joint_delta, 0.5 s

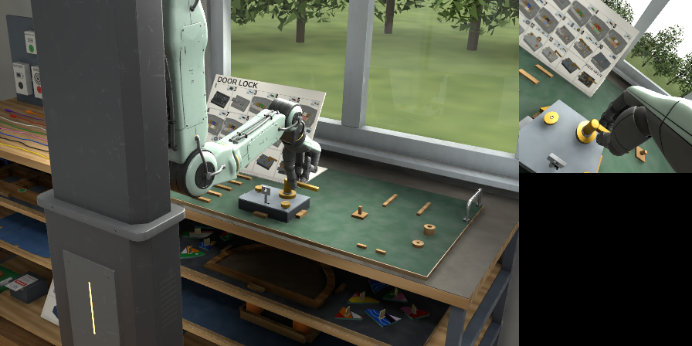R joints 4 -4 107 6 -65 -6, 559 8 95, 3 4 -100, 100 3 3, 8, tips 20 42 148, 28 69 150, 8 69 149, -14 52 67. Torso joints 824. Base. Camera -799 -758 735, 78 51 -37, 55 -83 1

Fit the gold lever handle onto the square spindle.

R500497499500503500492t502518494i500489496m499492496r500500500
